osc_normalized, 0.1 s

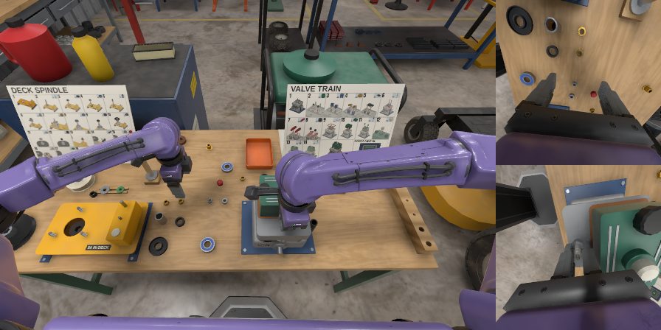R 337 -91 190, 0 0 -100, 100 9 0, 19. L 487 212 131, 0 0 -100, 100 2 0, 80. Base. Camera 124 1 715, 60 1 -80, 1 -100 0

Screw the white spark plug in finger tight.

[0.000, 0.000, 0.000, 0.000, 0.000, 0.015, 0.59, 0.000, 0.000, 0.000, 0.000, 0.000, 0.000, -0.71, 0.000, 0.000, 0.000]
